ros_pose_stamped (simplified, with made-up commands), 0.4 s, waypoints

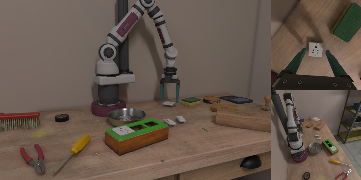R 66 317 917, 0 0 -100, 84 55 0, 72. Camera 898 -316 1185, -87 45 -20, 46 89 0
pose: {position: {x: 0.0664, y: 0.3174, z: 0.9174}, orientation: {x: 0.475, y: 0.880, z: 0.001, w: 0.001}}
gripper: {position: 0.0720}

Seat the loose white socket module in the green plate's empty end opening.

pose: {position: {x: 0.0660, y: 0.3173, z: 0.9097}, orientation: {x: 0.475, y: 0.880, z: 0.002, w: 0.000}}
